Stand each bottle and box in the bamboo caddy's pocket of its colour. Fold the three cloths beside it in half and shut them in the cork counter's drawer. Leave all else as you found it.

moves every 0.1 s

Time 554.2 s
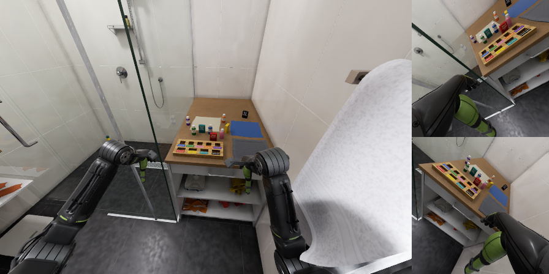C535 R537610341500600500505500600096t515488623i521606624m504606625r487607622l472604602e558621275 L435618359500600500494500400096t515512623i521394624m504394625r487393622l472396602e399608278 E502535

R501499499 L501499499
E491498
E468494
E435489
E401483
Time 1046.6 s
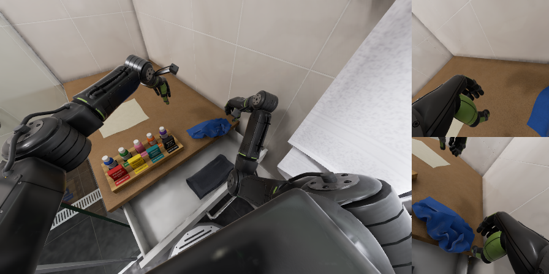C550 R530612380493598520454479586032t515524624i521570625m504570625r487571622l473572609e530618298 L456593391511599506508505400036t515479624i521428625m504428625r487428621l472426609e425552292 E475550

hold
L508502497500500498500t500499500i500501500m500501500r500501500l500501500
L517505495499500496500t500496500e505499501
L526508493498499495500t500499500i500499500e508500501
L530509493498499494500i500501500e511505502
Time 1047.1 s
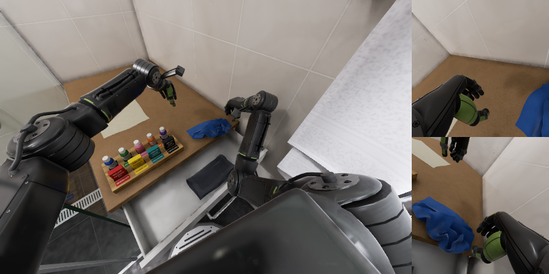C550 R530612380493598520454479586032t515524624i521570625m504570625r487571622l473572609e530618297 L464597389517598504509503400033t515476624i521428625m504429625r487429621l472427609e426552292 E475550

L534512492498499493500i500501500e513507504
L534510493498499493500i500501500e514507502
L533510492498499493500
L533510492498499493500
L534512492498499493500
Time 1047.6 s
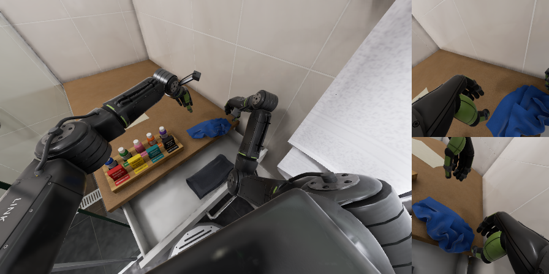C550 R530611380493598520454479586032t515524624i521570625m504570625r487571622l473572609e530618298 L484603385530595500511497401033t515477624i521429625m504429625r487429621l472427609e433556293 E475550

L533511492498499493500
L533512492498499493500
L532511493498499493500
L526508494499499495500
L517505495499500497500
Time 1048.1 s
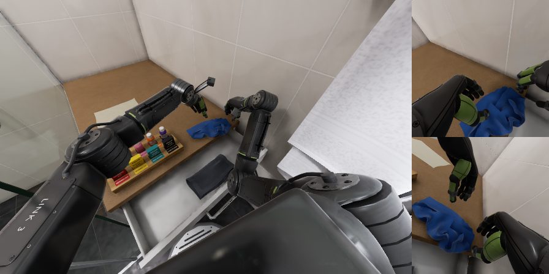C550 R530612380493598520454479586032t515524624i521570625m504570625r487571622l473572609e529618298 L500609382540592498512492401033t515477624i521429625m504429625r487429621l472427609e441561293 E475550

L508502496499500498500
hold
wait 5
L499498499
hold
hold
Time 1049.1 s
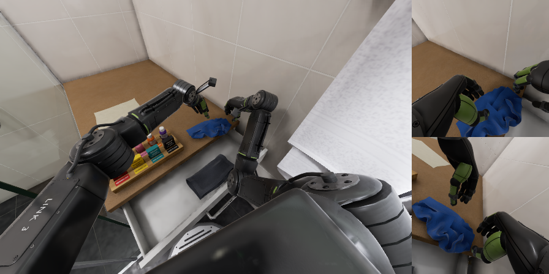C550 R530612380493598520454479586032t515524624i521570625m504570625r487571622l473572609e529618298 L501609382541591497512491401033t515477624i521429625m504429625r487429621l472427609e443561293 E475550

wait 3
R500500499 L500499498
L500500498
R499500498
R499500498 L499500498
R499501499 L499501498
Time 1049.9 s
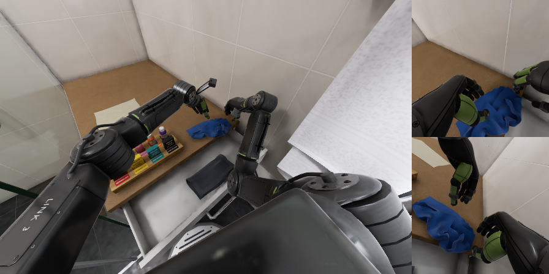C550 R530612380493598520454479586032t515524624i521570625m504570625r487571622l473572609e529619297 L502610382541591497512491401033t515477624i521429625m504429625r487429621l472427609e443562293 E475550

R500501499e501503501 L499501498e500502500
R500501499e500504502 L499501498
R500501499e500503502 L499501498
R499501498e500502501 L500501498
R499502498e500503500 L500502498
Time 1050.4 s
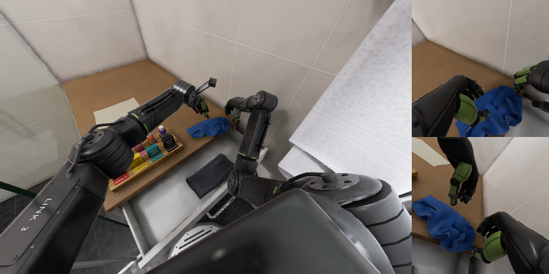C550 R530612380493598520454479586032t515524624i521570625m504570625r487571622l473572609e529618298 L502609382541591497512491401033t515477624i521429625m504429625r487429621l472427609e443561293 E475550

R499502499e500503500 L499502498
R500502499e501504501 L499503499
R500503499e501504501 L499503499
R500503499e500504501 L500503498
R499503499e500504501 L500502498
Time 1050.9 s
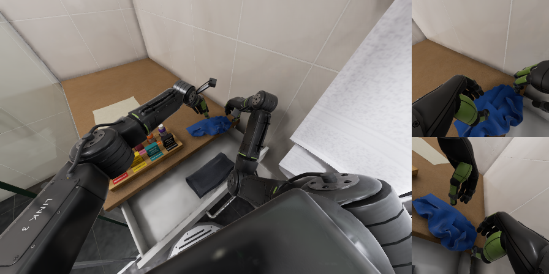C550 R530612380493598520454479586032t515524624i521570625m504570625r487571622l473572609e529618298 L502610382541591497512491401033t515477624i521429625m504429625r487429621l472427609e443561293 E475550

R499503498e500505500 L499503498
R499503498e500505500 L499503498
R500503499e500504501 L500503498
R500504499e500505501 L500504498
R500504499e501505501 L500504498
